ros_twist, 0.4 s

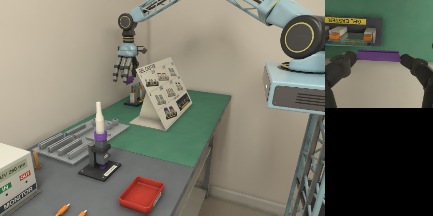R 841 -244 176, -1 0 -100, 7 100 0, 73, tips 0 -50 176, 30 95 176, 0 46 178, -30 95 176. Base. Camera 245 932 468, 30 -89 -34, -94 -33 3

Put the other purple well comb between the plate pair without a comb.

twist: {linear: {x: -0.017, y: -0.136, z: -0.009}, angular: {x: 0.00, y: 0.00, z: 0.00}}
gripper: {position: 0.059}
thumb: {thumb_x: 0.000, thumb_y: 0.000, thumb_z: 0.000}
index: {index_x: 0.000, index_y: 0.000, index_z: 0.000}
middle: {middle_x: 0.000, middle_y: 0.000, middle_z: 0.000}
ring: {ring_x: 0.000, ring_y: 0.000, ring_z: 0.000}
cmd_vel: {linear: {x: 0.000, y: 0.000}, angular: {z: 0.000}}
